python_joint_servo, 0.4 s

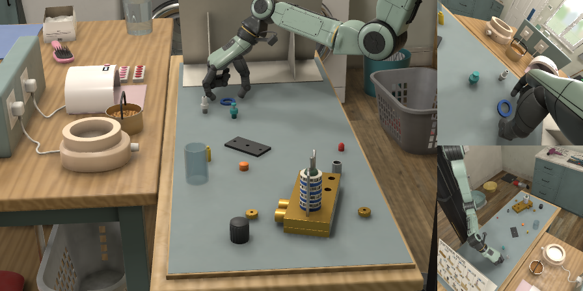R joints 53 12 89 28 -76 -49, 481 -363 34, 0 1 -100, 100 -9 0, 40, tips 20 15 144, 20 96 143, 8 52 89, -13 48 80. Torso joints 793. Base. Camera 1059 1447 808, -26 -86 -44, -95 31 -3
arm.servo_j([0.932, 0.209, 1.550, 0.484, -1.328, -0.855])
arm.gripper.move(0.040)
arm.move_thumb(0.020, 0.015, 0.144)
arm.move_index(0.020, 0.096, 0.143)
arm.move_middle(0.008, 0.052, 0.089)
arm.move_ring(-0.013, 0.048, 0.080)
torso.move(0.793)
base.move(0.000, 0.000, 0.000)

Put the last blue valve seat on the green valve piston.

arm.servo_j([0.926, 0.204, 1.490, 0.485, -1.262, -0.885])
arm.gripper.move(0.030)
arm.move_thumb(0.022, 0.022, 0.130)
arm.move_index(0.022, 0.089, 0.130)
arm.move_middle(0.008, 0.053, 0.088)
arm.move_ring(-0.013, 0.048, 0.079)
